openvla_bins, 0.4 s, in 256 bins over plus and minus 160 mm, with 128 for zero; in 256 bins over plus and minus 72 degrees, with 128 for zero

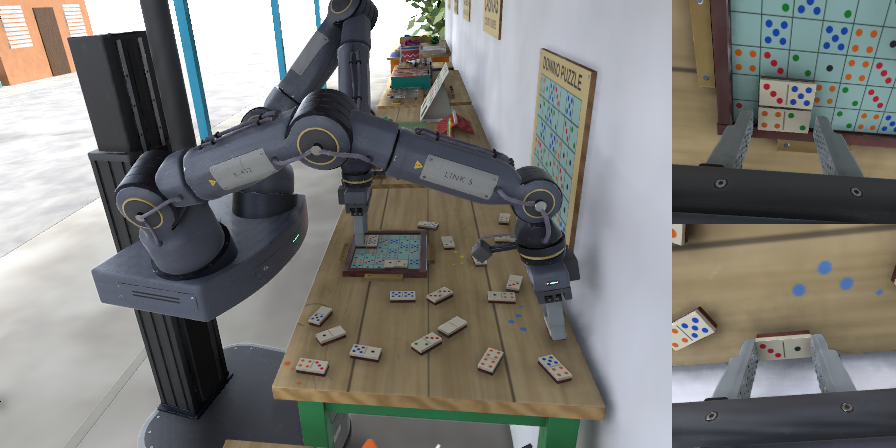R 349 155 782, 30 89 35, 17 -41 90, 46. L 59 21 1121, 8 91 41, -17 42 -89, 53. Base. Camera 518, -8 -91 -41

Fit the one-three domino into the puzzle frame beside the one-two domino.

119 104 126 128 122 125 85 150 112 119 126 101 117 86 128 128 128
